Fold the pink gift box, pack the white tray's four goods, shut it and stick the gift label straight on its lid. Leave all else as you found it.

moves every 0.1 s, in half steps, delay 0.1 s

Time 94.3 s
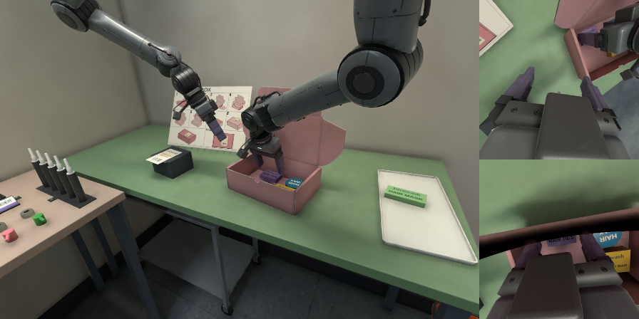C526 R521599434522594527577500436077e556514349 L478576450543590500528487405094e384471452

R528440471496480500500
R548476455491468499500
R556496443491464499500
R556500443492464497500e538490434
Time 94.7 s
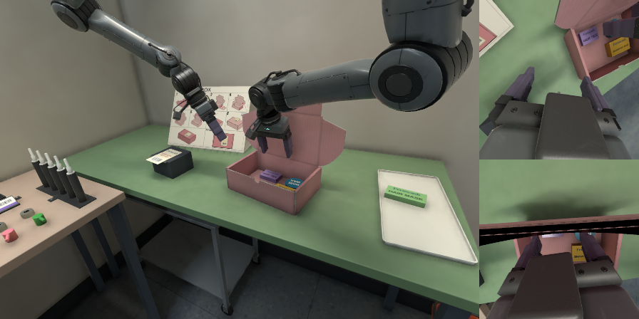C526 R527585428518595526586498448077e563514338 L478576450543590500528487405094e384471452

R555502445492464497500e533488438
R555502447491464499500e524488440
R555502445491464499500
R555500445491464499500
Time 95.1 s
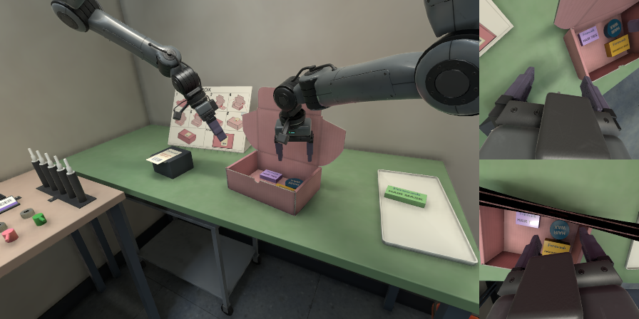C526 R539585415512596525596495474077e570512323 L478576450543590500528487405094e384471452

R555502445491464499500
R555502445491464499500
R556502446491464499500
R557502444491464499500e547466475
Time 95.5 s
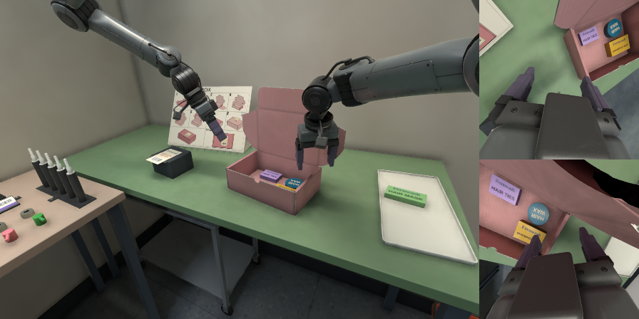C526 R551586402506598521600493503077e575507312 L478576450543590500528487405094e384471452

R555502445491464499500
R556502446491464499500
R555502445491464499500
R559502450491464499497
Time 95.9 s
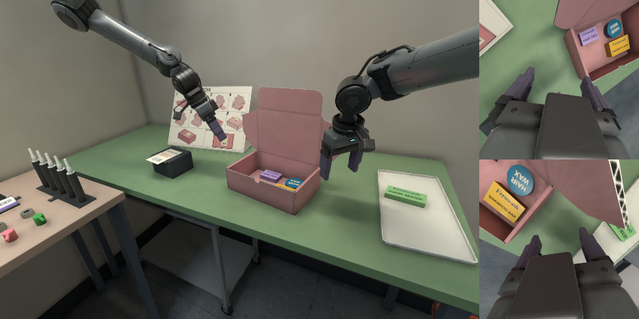C526 R563586390501599515595494531077e586499307 L478576450543590500528487405094e384471452

R570512469493466500496
R583522494493468500500
R590528515494472498500
R595532530494474498500
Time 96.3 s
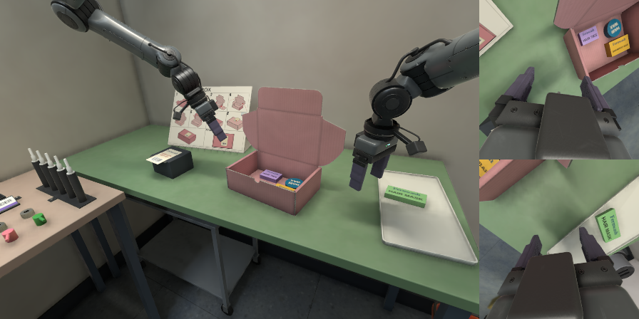C526 R578589382498600509583496555077e594492306 L478576450543590500528487405094e384471452

R596534536494476498497
R596534536494476498500
R596534536494476498497
R588532533496476500500
